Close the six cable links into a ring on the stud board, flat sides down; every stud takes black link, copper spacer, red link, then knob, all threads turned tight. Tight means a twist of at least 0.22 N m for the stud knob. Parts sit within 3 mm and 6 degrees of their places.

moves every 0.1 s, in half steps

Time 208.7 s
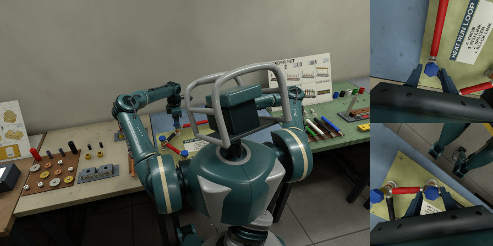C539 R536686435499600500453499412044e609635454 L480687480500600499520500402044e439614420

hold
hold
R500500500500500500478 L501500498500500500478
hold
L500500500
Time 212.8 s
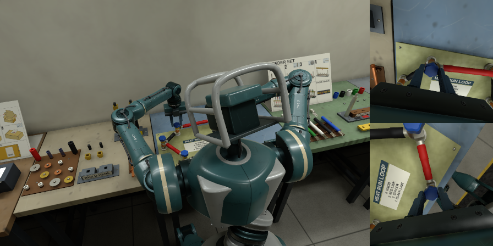C539 R536687435499600499578500438034e608613448 L480687480499600499599501514034e432631422

L498502499500502500500
hold
hold
R500500500500516500500 L498502499500518500500
R500500500500528500500 L498502499500532500500
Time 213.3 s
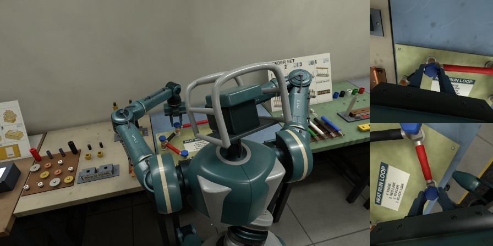C539 R536687435499600499574500433035e608613448 L480687480500600500600500507034e432631422

R500500500500522500500 L501502498500526500500
hold
hold
R500500500500520500500 L499500498498522501500
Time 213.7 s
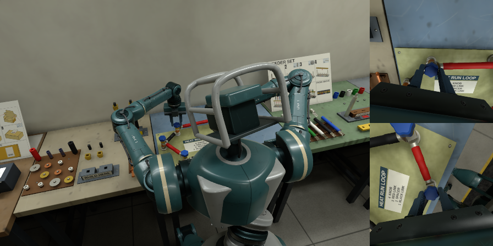C539 R536687435499600499569500428034e608613448 L480687480500600500600500498034e432632422

R500500500500532500500e497486495 L501500498498538501500
R500500500500524500500 L500500500500530500500
hold
R500500500500506500500
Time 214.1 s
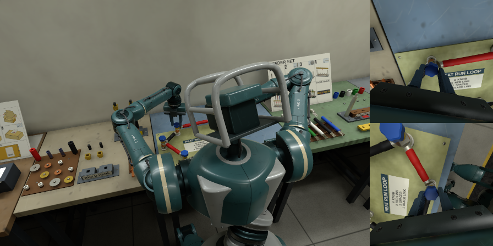C539 R536687435499600500559500420034e608611447 L480687480499600499598501482033e432632422

hold
hold
R500500500500502500512 L500500500500504500511
hold
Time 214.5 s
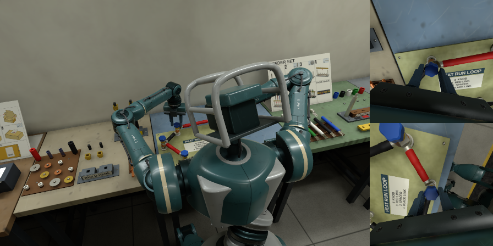C539 R536687435499600500559500419039e608611447 L480687480499600499598501481042e432632422

hold
R500500500500502500500
R499496502500498500500 L500498500500496500500
R500480506500478500500 L499484496500476500500
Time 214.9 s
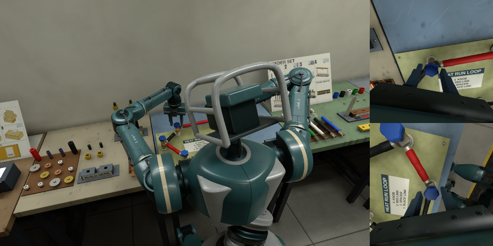C539 R536686435499600500560500420045e608611447 L480687480499600499599501484044e432632422

R503466511500452500500 L498468491500452500500e495476490
R511470518500420500500 L494468484500424500500e489472486
R516482522500396500500 L489480480500402500500e482478482
R518492524501384498500 L485492479500390500500e480488484
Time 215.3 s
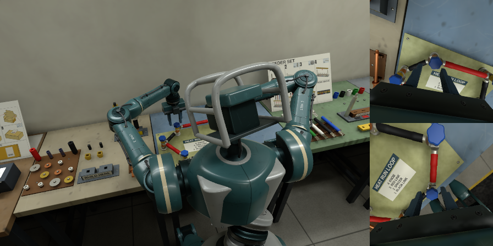C539 R538681439499600500595501470045e612613447 L478681476500600500591500542044e430627420

R518496524501382498500 L485496479500386500500e482488484
R520498523500382500500 L485498479500388500500e482484482
R520500523500382500500 L485498479500388500500
R518500522500382500500 L485500479499388502500
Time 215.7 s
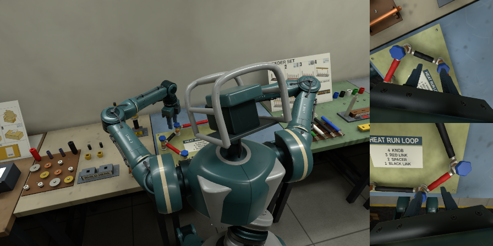C539 R542680444499600500585501553045e617620447 L475681472500600500531500595044e426625416

R518500522500382500500e520522498 L485500481500388500500e486486483
R520500523500382500500 L485500479500388500500e485482481
R519500520501384498500 L485498479498388499500e485484481
R518500522501384498500 L485498479498388499500e487486481
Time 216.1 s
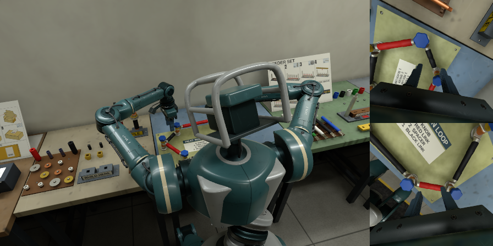C539 R546680448500600500515500599045e622625446 L472680467500600500451500587044e423621412

R518498522500382500500 L487498479500388500500e487486481
R520498523500382500500 L487498479500388500500e487484479
R518498522500382500500 L485498481500386500500e487484479
R518500522501382498500 L485500481500388500500e487484479
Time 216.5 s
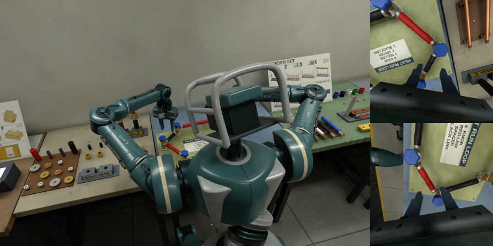C539 R550680453499600500435499576045e625629445 L469680463500600500403500523044e420618408

R518500522500382500500 L485500479500388500500e488484478
R519500520498382499500 L485500479500388500500e490482478
R518500522501382498500 L485498479500388500500e490484478
R520504525501382498500 L485498479500388500500e492482479
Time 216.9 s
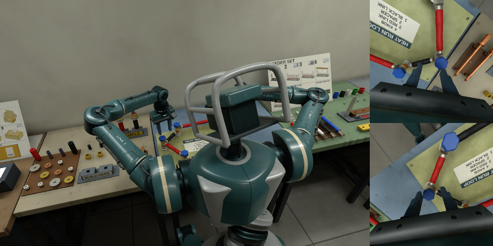C539 R554680458499600501400499499045e628632444 L466680459499600500417500445044e417614403

R520512523500388500500 L485502479498388499500e492484479
R516518517500414500500 L485506479500390500500e492484479
R507524511500444500500 L485512479500394500500e492488479
R503520503501470498500 L490520484500418500500e494494486
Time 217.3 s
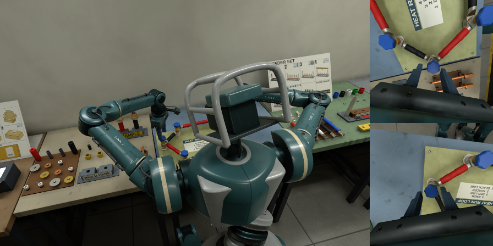C539 R557684461499600500415499447045e630636443 L463682454500600500480500402044e416611398

R502514501501486498500 L494522492500448500500e497500495
R500508500 L498518499500474500500e499502502
L500512500500488500500
R500502500 L500508500
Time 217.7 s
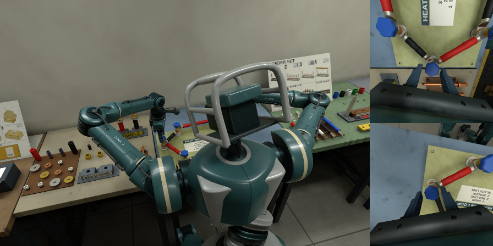C539 R557685461500600501417500444045e630637443 L462685454499600500498500400044e415611398

hold
L500502500
hold
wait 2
R500500500500500500477 L500500500500500500477
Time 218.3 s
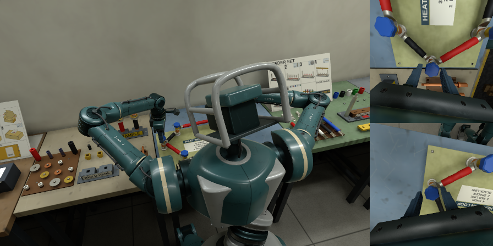C539 R557686461500600501417500444045e630637443 L462686454499600500498500400044e415612398

hold
hold
hold
hold
R501500502500500500500
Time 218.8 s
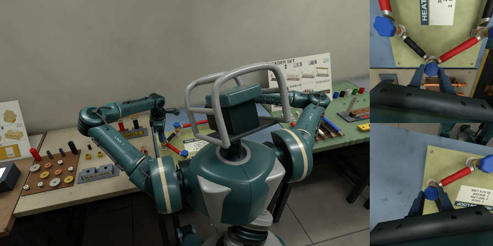C539 R557686461499600500417500444034e630637443 L462686453499600499498499400034e415612398

R501500502500526500500 L499500502501526498500
R502500501500572500500 L499500502501572498500
R502500501500606500500 L499500502500604500500e491516502
R502500501500618500500 L500502500502616501500
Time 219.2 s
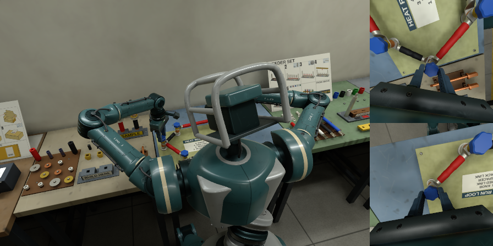C539 R557686461500600500401500484034e630636443 L462686453500600499455499411034e414614399

R500500500502622501500 L498502499502618501500e492516500
R500500500502622501500e503490497 L498502499500618500500
R502500501501620502500 L498502499500618500500
R502500501501618502500 L498502499500618500500e493518502
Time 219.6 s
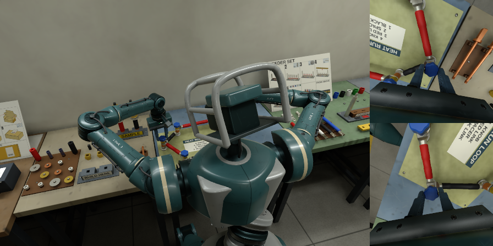C539 R557686461500600500425500566034e630635443 L463686453500600500403500476034e412618399

R502500501502618501500 L498502499500618500500
R502500501502620501500 L498502499500618500500e494514500
R500500500502620501500 L496502499500620500500
R500500500502620501500e501488496 L496502499500618500500e496512501
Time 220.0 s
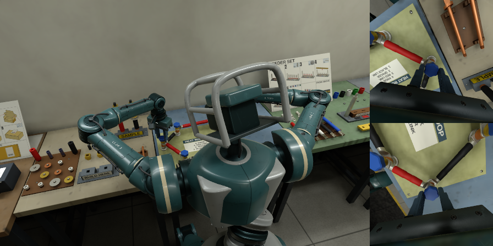C539 R557686461499600499502501600034e630634443 L463686453500600500419500559034e411621399

R500500500502618501500 L496502499500618500500
R502500501502618501500 L496502499500618500500e496514501
R502500501502618499500 L496502499500618500500
R500500500502620499500 L496502499499618502500e498510501
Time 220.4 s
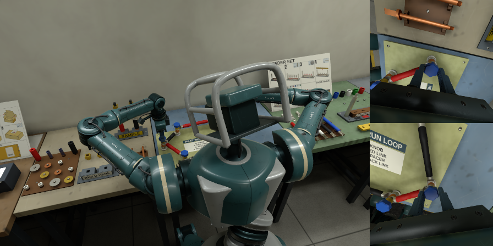C539 R557686461499600500577501564034e631632442 L463686453500600500492500600034e410624400

R500500500501620498500 L496502501499618502500
R500500500501620498500e499486498 L496502501500618500500e498508501
R500500500501618498500 L496502501500618500500
R500500500500618500500 L496502501500618500500
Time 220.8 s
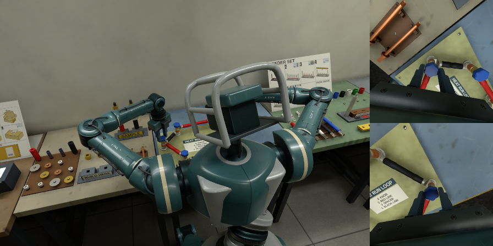C539 R557686461499600500598501481034e631630442 L463686453500600500571500570034e410626400

R500500500500618500500 L496502501502618501500e496510499
R500500500500618500500 L496502501502618501500
R500500500500592500500 L496502501500592500500
R500500500500548500500 L498502501500546500500
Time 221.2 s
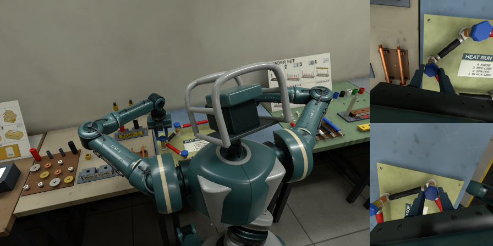C539 R557686461499600500556501417034e630630442 L463686453500600500600500498034e409629400

hold
hold
hold
L500500500500500500500
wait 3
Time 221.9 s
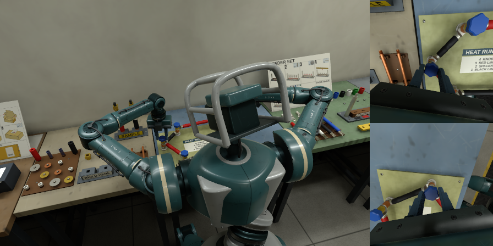C539 R557686461499600500550501414034e631630442 L463686453500600500600500492034e409629400

R500500500500500500510 L500500500500500500510
hold
hold
hold
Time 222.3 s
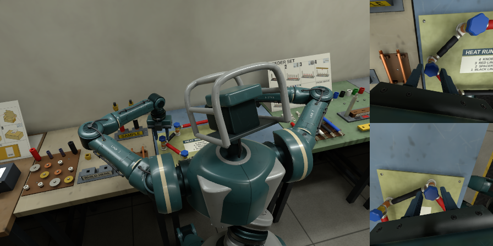C539 R557686461499600500550501414044e631630442 L463686453500600500600500492044e409629400

R500500500500482500500 L500500500500480500500
R500500500501438498500 L498502501500436500500
R500500500501400498500 L498502501500398500500e501492498
R500500500500382500500 L498502499500384500500
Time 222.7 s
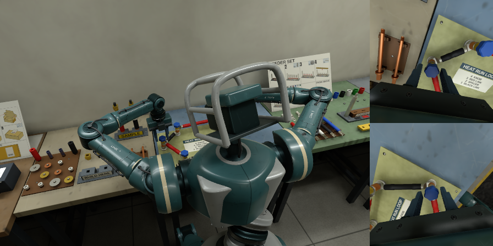C539 R557686461500600501586501449044e630630442 L462686453500600500590500543044e409628400

R500500500498380499500 L500500500500382500500
R500500500500380500500e500504500 L500500500500380500500e502488499
R500500500500382500500 L500500500499380502500
R500500500500382500500 L500500500499382502500
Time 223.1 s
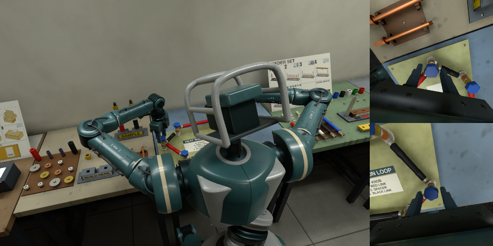C539 R557686461499600500594501533044e631632442 L462686453499600500525500597044e410626400

R500500500500382500500 L500500500500382500500e502490499
R500500500500380500500 L500500500500380500500
R500500500501380498500e499502502 L500500500500380500500e505484497
R500500500501382498500 L500500500500382500500
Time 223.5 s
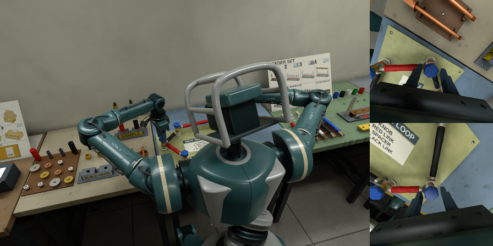C539 R557686461499600501535500594044e631634442 L462686453499600500442500582044e411624400

R500500500498382499500 L500500500500382500500
R500500500498380499500 L502500501500382500500e504486499
R500500500500380500500 L502500501500382500500
R500500500500382500500e500502500 L500498500500382500500e505482497
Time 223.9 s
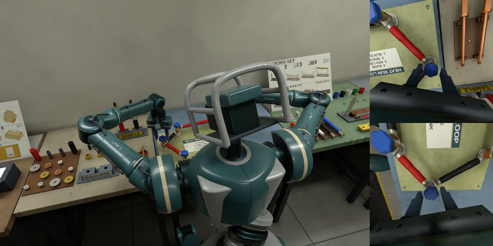C539 R557686461499600500450499587044e630635443 L462686453500600500400500509044e411621399

R502500501500382500500 L498500499500380500500
R500500500500380500500 L500500500500380500500
R500500500501382498500 L500500500500382500500e505484497
R500500500499382498500 L500500500500380500500
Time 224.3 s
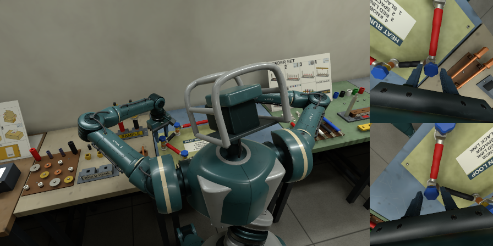C539 R557686461500600501402499518044e631637443 L462686453500600500429499429044e412618399

R500500500498380499500e499502502 L500500500500380500500e507480496
R500502500500380500500 L500500500500382500500
R500500500500380500500 L502498501500382500500
R500500500500382500500 L500500500500382500500e509480498
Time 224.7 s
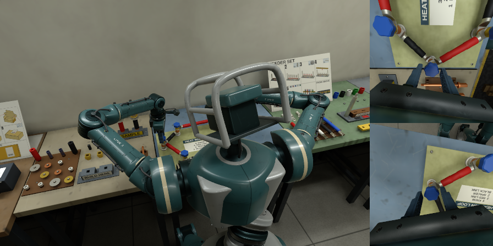C539 R557686461499600500423499436044e631638443 L462686453500600499509499400044e414614399

R499500502501400498500 L500500500500398500500
R500500500501444498500 L500500500502442501500
R500500500500482500500
R500500500
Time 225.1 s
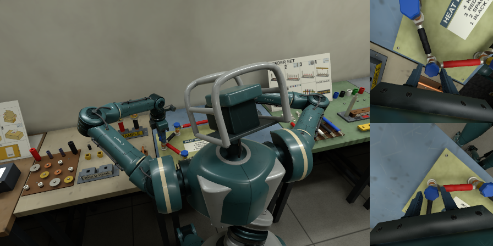C539 R557686461499600501451500413044e630639443 L462686453500600500544500410044e415612398

hold
R500500500500500500478 L500500500500500500478
hold
hold
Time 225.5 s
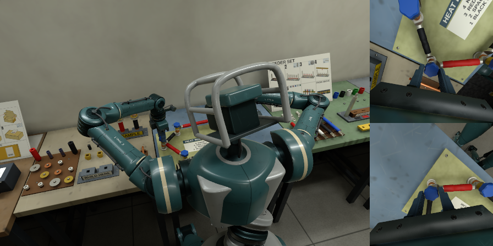C539 R557686461499600501451500413035e631639443 L462686453500600500544500410035e415612398

hold
hold
hold
R500500500500518500500 L499500502500520500500
R500500500500564500500e498490499 L499500502500564500500
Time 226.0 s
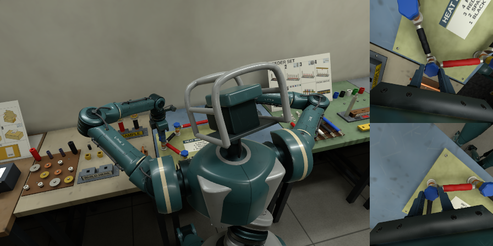C539 R557686461499600500447500415034e630639443 L462686453500600500539500408034e415612398

R500500500500602500500 L499500502500602500500e493514502
R500500500500616500500 L499500502500616500500
R500500500500618500500 L500500500500620500500
R499500502500618500500 L500500500500620500500e495516503
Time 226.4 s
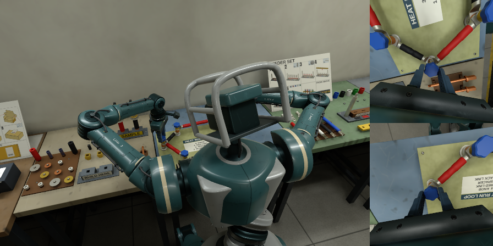C539 R557686461500600500402500479034e630637443 L462686453500600500462500408034e413616399

R501500502502620501500 L500500500500620500500
R502500501502620501500e503492497 L500500500500618500500
R502500501502620501500 L498500499500618500500
R502500501502620501500 L498500499500620500500e496512501
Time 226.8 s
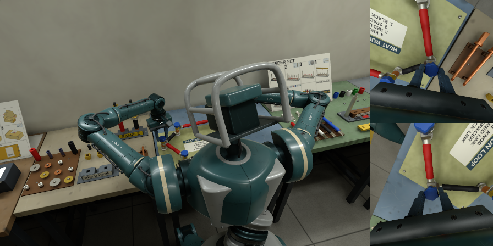C539 R557686461500600500421500561034e630636443 L463686454500600500405500470034e412620399

R501500502502620501500 L498500499500620500500
R502500501502620501500e506490495 L498500499500620500500
R502500501502620501500 L496500499500618500500
R502500501502620501500 L496500499500620500500e496510499
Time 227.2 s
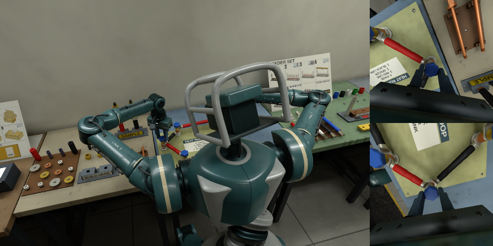C539 R557686461499600499496501600034e630634443 L463686454500600500416500554034e411623400

R502500501502620501500 L496500499500620500500
R502500501502620499500 L496500499500618500500
R502500501502620499500e501488498 L496500499500618500500e498510501
R502500501502618499500 L496500499500620500500
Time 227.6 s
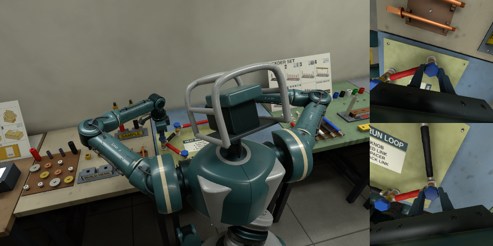C539 R557686461499600500574501567034e631633442 L463686453500600500487500599034e410625400

R502500501502618499500 L496500501500620500500e498510501
R502500501501618498500 L496500501500618500500
R500500500501620498500 L496500501502618501500e498506499
R500500500501620498500 L496500501502620501500
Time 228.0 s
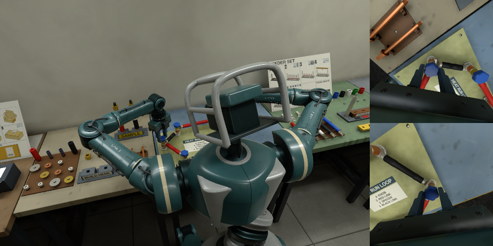C539 R557686461499600500599501486034e631632442 L463686453500600499568501573034e410627400

R500500500501618498500e501486498 L496500501502620501500
R500500500500620500500 L496500501502620501500
R500500500500602500500 L496500501500600500500e498506499
R500500500500556500500 L498500501500556500500
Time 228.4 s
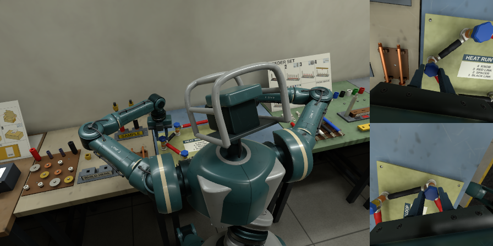C539 R557686461499600500557501418034e631630442 L463686453499600499600501499034e409629401

R500500500500518500500
hold
hold
L500500500500500500500
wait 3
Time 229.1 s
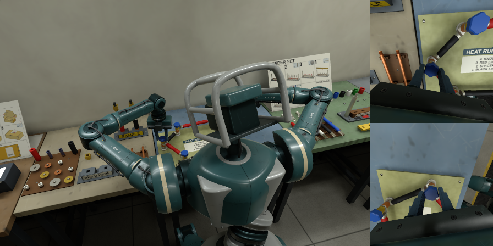C539 R557686461499600500550501413034e631630442 L463686453499600499600501491034e409629401

R500500500500500500510 L500500500500500500510
hold
hold
hold
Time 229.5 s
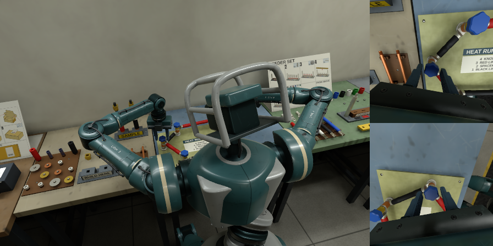C539 R557686461499600500550501413044e631630442 L463686453499600499600501491044e409629401

R500500500500488500500 L500500500500488500500
R500500500500446500500 L498500501500446500500
R500500500501404498500 L498500501500404500500
R500500500501386498500 L498500501502384501500e499490496
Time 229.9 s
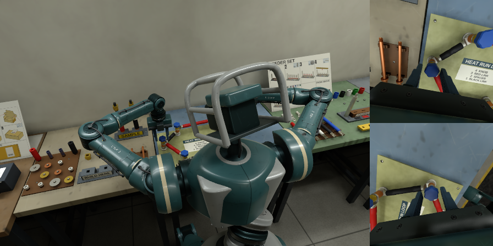C539 R557686461499600500578501437044e631631442 L462686453499600499596501527044e409629400

R500500500500382500500 L500500500502380501500
R500500500498380499500e500504500 L500500500500380500500e502486499
R500500500500380500500 L500500500500382500500
R500500500500380500500 L500500500500382500500
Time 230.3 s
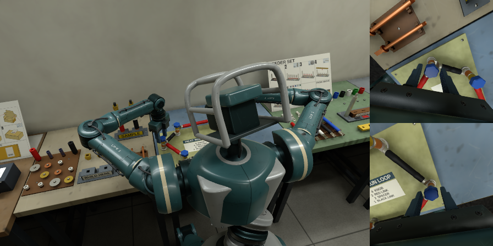C539 R557686461499600500598501519044e631633442 L462687453499600500541500591044e410627400

R500500500500382500500 L502500501500382500500e502488499
R500500500501382498500 L500500500500380500500
R500500500501380498500e499500502 L500500500500380500500e504486499
R500500500498380499500 L500500500500380500500
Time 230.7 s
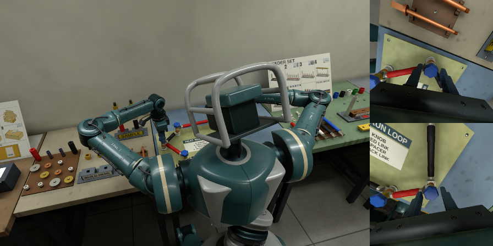C539 R557686461500600501549500587044e630634443 L462687453499600500456500590044e410624400

R500500500498380499500 L500500500500380500500e504486499
R500500500500382500500 L500500500500382500500
R500500500500382500500 L500500500500382500500
R500500500500382500500e500502500 L500500500500382500500e503486497
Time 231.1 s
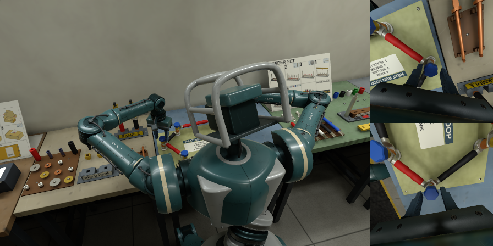C539 R557686461499600500465499594044e631636443 L462687453499600500403499525044e411622399

R500500500500380500500 L500500500500380500500
R500500500500380500500 L500498500500382500500e505482497
R500500500499382498500 L500500500501382498500
R500500500499382498500 L500500500500380500500e505482497
